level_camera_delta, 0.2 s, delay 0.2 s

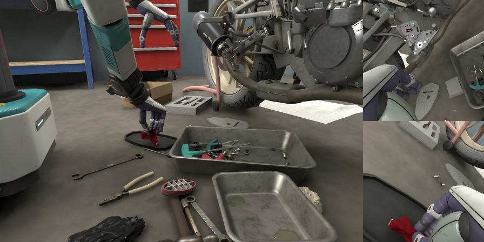R -112 265 731, -1 100 -2, 58 3 81, 0, tips 18 43 120, 21 58 121, 4 49 123, -13 50 119, -28 51 107. L -72 -22 800, 0 100 0, -100 0 -8, 93, tips 15 10 122, 21 -103 119, 4 -105 123, -13 -106 119, -28 -102 98. Camera 320, -1 30 95, 100 2 0

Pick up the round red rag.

R500435500500500500500t500511495i500495498m500494497r500501500l500500500 L500500500
